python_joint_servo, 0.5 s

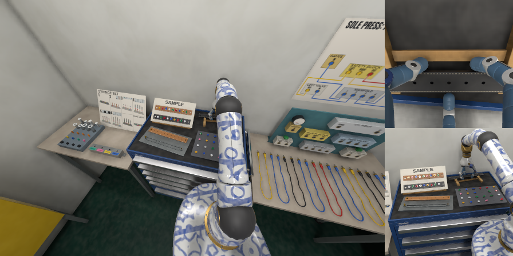R joints 8 55 -12 56 10 70 -62, 653 -149 981, 0 -1 -100, 73 69 0, 64, tips 0 -40 147, 35 20 147, -34 20 147. Torso joints 582. Base. Camera 18 138 1605, 66 -11 -74, -17 -99 0
arm.servo_j([0.145, 0.953, -0.213, 0.978, 0.177, 1.221, -1.088])
arm.gripper.move(0.064)
arm.move_thumb(0.000, -0.040, 0.147)
arm.move_index(0.035, 0.020, 0.147)
arm.move_middle(-0.034, 0.020, 0.147)
torso.move(0.582)
base.move(0.000, 0.000, 0.000)

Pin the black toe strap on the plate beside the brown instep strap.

arm.servo_j([0.145, 0.952, -0.213, 0.981, 0.178, 1.217, -1.088])
arm.gripper.move(0.050)
arm.move_thumb(0.000, -0.031, 0.146)
arm.move_index(0.026, 0.015, 0.145)
arm.move_middle(-0.026, 0.015, 0.146)
